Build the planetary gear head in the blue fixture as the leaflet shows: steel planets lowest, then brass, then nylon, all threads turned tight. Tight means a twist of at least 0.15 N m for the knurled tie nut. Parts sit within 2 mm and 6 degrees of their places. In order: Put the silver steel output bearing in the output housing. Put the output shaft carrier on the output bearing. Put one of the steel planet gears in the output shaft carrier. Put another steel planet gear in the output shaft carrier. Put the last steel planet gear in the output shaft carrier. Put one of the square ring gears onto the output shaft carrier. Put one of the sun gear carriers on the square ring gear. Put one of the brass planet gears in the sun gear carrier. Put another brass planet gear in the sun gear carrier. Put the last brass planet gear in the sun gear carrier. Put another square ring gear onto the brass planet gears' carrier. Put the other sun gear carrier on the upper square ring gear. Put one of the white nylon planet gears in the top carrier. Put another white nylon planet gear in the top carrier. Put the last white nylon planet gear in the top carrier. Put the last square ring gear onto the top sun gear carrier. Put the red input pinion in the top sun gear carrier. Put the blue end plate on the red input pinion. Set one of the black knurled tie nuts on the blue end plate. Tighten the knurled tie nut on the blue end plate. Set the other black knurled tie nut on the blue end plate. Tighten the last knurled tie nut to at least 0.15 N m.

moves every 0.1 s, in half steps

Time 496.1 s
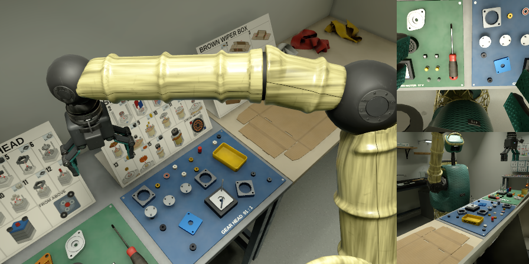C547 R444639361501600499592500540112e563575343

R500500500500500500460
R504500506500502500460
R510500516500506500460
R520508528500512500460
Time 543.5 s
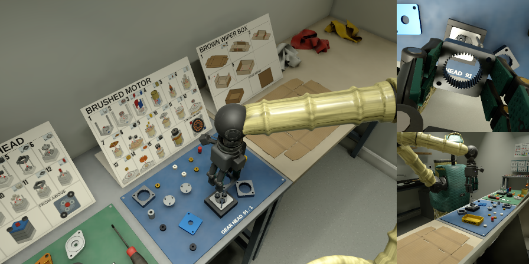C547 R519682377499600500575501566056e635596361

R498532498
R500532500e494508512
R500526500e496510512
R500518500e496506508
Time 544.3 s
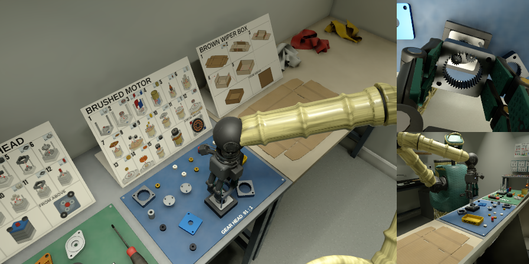C547 R519693377499600500575500566056e633598364

R500536500e492508512
R500538500e490508512
R500534500e490506512
R498530500e492506510
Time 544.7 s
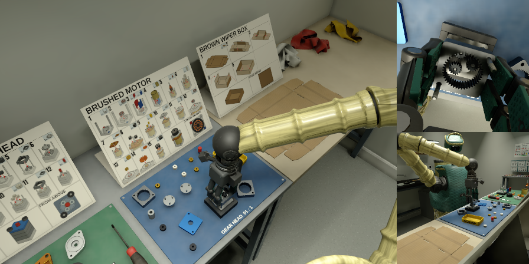C547 R519701377499600500575501566056e631600367

R500520500e494506506
R500512500e496504504
R500512500e496502504
R500514500e494502504
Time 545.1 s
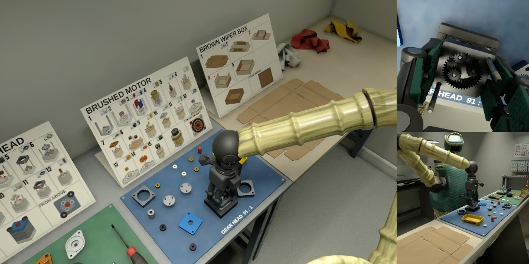C547 R519705377499600500575500566056e630601368

R500512500e496504506
R500508500e496504504
R498504500e496502502
hold
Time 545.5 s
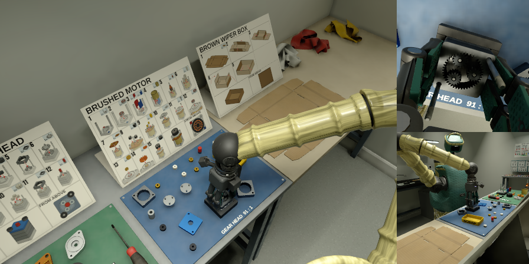C547 R519707377499600500575500566056e630601369

hold
R500502500500500500510
R500502500500500500507
hold
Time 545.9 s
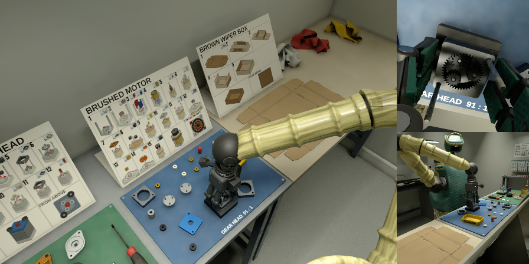C547 R519707377500600500575500566064e630601369

hold
R500494498
R498468498
R498440498e516488480
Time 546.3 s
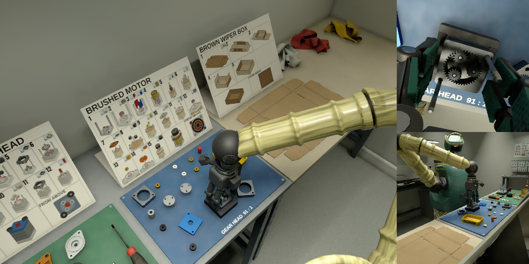C547 R519702377499600500575500566063e630601368

R500420498e520486474
R498420500500502500487e514482474
R476434500500514500500e484472480
R448456498500526498500e448464488
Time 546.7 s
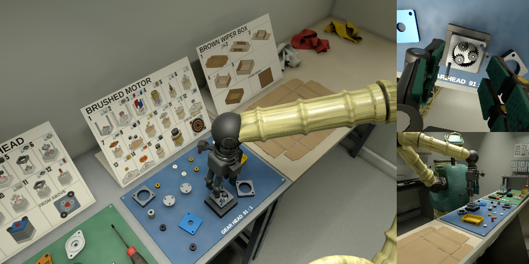C547 R516687377499600500580500560050e632596363

R420478499500540498500
R402498501500552500500
R396516501500556502500e376458493
R396530501500556502500e374468497
